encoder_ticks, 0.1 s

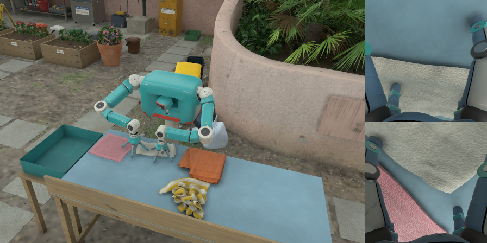R joints 57 40 -71 112 66 -88 72, 379 -145 820, -4 0 -100, 99 16 -4, 126, tips 0 -72 123, 93 0 111, 0 73 123, -94 0 111. L joints 61 28 -74 105 66 -88 -113, 372 58 818, -4 0 -100, 94 -34 -4, 126, tips 0 72 123, 96 0 109, 0 -70 124, -93 0 112. Torso joints 462. Base. Camera 1790 622 2095, -81 -24 -54, -32 95 5
2696,2503,1241,3323,2797,1045,2863,126,0,-72,123,93,0,111,0,73,123,-94,0,111,2747,2368,1204,3243,2795,1048,760,126,0,72,123,96,0,109,0,-70,124,-93,0,112,462,0,0,2048

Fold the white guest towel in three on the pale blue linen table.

2695,2504,1242,3327,2802,1042,2865,126,0,-73,123,96,0,108,0,73,123,-97,0,108,2742,2372,1200,3253,2787,1051,765,126,0,73,123,95,0,109,0,-72,123,-95,0,109,462,0,0,2048
